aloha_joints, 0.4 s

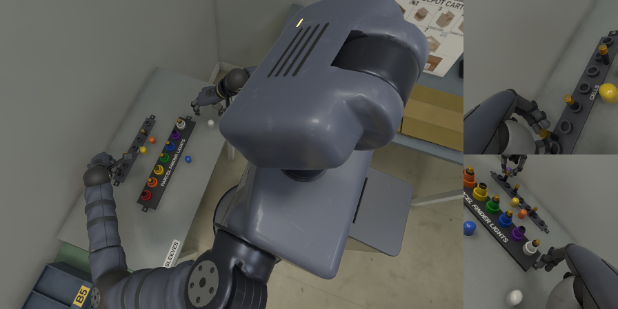R joints -12 50 -17 133 27 -63 24, 377 -229 968, 0 0 -100, 94 34 0, 70, tips 15 5 124, 24 88 125, 6 93 125, -10 40 66, -21 39 60. L joints 46 30 -65 80 39 -49 25, 609 117 913, 0 0 -100, -90 43 0, 10, tips 15 -34 124, 23 -60 125, 6 -59 125, -10 -40 66, -22 -39 59. Torso joints 855. Base. Camera 96 153 1777, 14 -31 -94, -90 -44 0
[0.803, 0.524, -1.139, 1.395, 0.675, -0.847, 0.435, 0.11, 0.015, -0.034, 0.124, 0.023, -0.060, 0.125, 0.006, -0.059, 0.125, -0.010, -0.040, 0.066, -0.022, -0.039, 0.059, -0.214, 0.869, -0.290, 2.323, 0.469, -1.098, 0.416, 0.73, 0.015, 0.005, 0.124, 0.024, 0.088, 0.125, 0.006, 0.093, 0.125, -0.010, 0.040, 0.066, -0.021, 0.039, 0.060, 0.855, 0.000, 0.000, 0.000]

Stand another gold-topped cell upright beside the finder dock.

[0.812, 0.535, -1.132, 1.426, 0.680, -0.874, 0.442, 0.00, 0.015, -0.040, 0.123, 0.024, -0.056, 0.125, 0.006, -0.055, 0.124, -0.010, -0.040, 0.066, -0.021, -0.039, 0.059, -0.227, 0.854, -0.304, 2.292, 0.443, -1.064, 0.405, 0.42, 0.015, 0.018, 0.124, 0.024, 0.074, 0.125, 0.006, 0.073, 0.125, -0.010, 0.040, 0.065, -0.021, 0.039, 0.059, 0.855, 0.000, 0.000, 0.000]
